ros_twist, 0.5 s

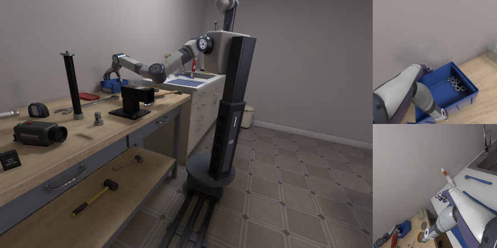R 509 -92 1326, -1 94 -34, 98 -6 -21, 96, tips 15 -12 123, 21 106 124, 4 106 125, -13 107 122, -28 104 102. L 487 679 968, 24 -19 -95, -82 -57 -9, 96, tips 15 13 121, 20 -111 119, 3 -116 121, -13 -115 117, -28 -108 99. Base. Camera -944 962 1229, 76 -52 -39, -54 -84 8

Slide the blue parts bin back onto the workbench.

right_twist: {linear: {x: 0.000, y: 0.000, z: 0.000}, angular: {x: 0.00, y: 0.00, z: 0.00}}
right_gripper: {position: 0.096}
right_thumb: {thumb_x: 0.000, thumb_y: 0.000, thumb_z: 0.000}
right_index: {index_x: 0.000, index_y: 0.000, index_z: 0.000}
right_middle: {middle_x: 0.000, middle_y: 0.000, middle_z: 0.000}
right_ring: {ring_x: 0.000, ring_y: 0.000, ring_z: 0.000}
right_little: {little_x: 0.000, little_y: 0.000, little_z: 0.000}
left_twist: {linear: {x: 0.000, y: 0.001, z: -0.024}, angular: {x: 0.00, y: 0.00, z: 0.00}}
left_gripper: {position: 0.096}
left_thumb: {thumb_x: 0.000, thumb_y: 0.000, thumb_z: 0.000}
left_index: {index_x: 0.000, index_y: 0.000, index_z: 0.000}
left_middle: {middle_x: 0.002, middle_y: 0.003, middle_z: 0.002}
left_ring: {ring_x: 0.001, ring_y: 0.002, ring_z: 0.001}
left_little: {little_x: 0.000, little_y: 0.000, little_z: 0.000}
cmd_vel: {linear: {x: 0.000, y: 0.000}, angular: {z: 0.000}}
